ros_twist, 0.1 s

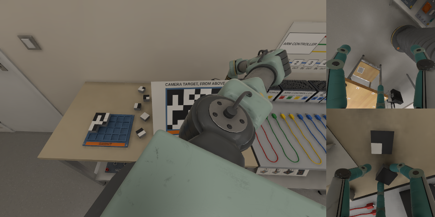R 15 -790 34, 0 0 -100, -45 -89 0, 50, tips 0 -33 146, 29 16 146, -28 17 146. L 354 382 408, 0 0 -100, 0 -100 0, 142, tips 0 82 147, 71 -41 147, -71 -41 147. Base. Head -62 50. Camera 59 -69 671, 30 -56 -77, -88 -48 0

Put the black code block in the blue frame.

right_twist: {linear: {x: 0.000, y: 0.000, z: 0.000}, angular: {x: 0.00, y: 0.00, z: 0.00}}
right_gripper: {position: 0.044}
right_thumb: {thumb_x: 0.000, thumb_y: 0.021, thumb_z: 0.009}
right_index: {index_x: -0.013, index_y: -0.012, index_z: 0.012}
right_middle: {middle_x: 0.013, middle_y: -0.012, middle_z: 0.012}
left_twist: {linear: {x: 0.000, y: 0.000, z: 0.000}, angular: {x: 0.00, y: 0.00, z: 0.00}}
left_gripper: {position: 0.142}
left_thumb: {thumb_x: 0.000, thumb_y: 0.000, thumb_z: 0.000}
left_index: {index_x: 0.000, index_y: 0.000, index_z: 0.000}
left_middle: {middle_x: 0.000, middle_y: 0.000, middle_z: 0.000}
cmd_vel: {linear: {x: 0.000, y: 0.000}, angular: {z: 0.00}}
head: {pan: 0.00, tilt: 0.00}
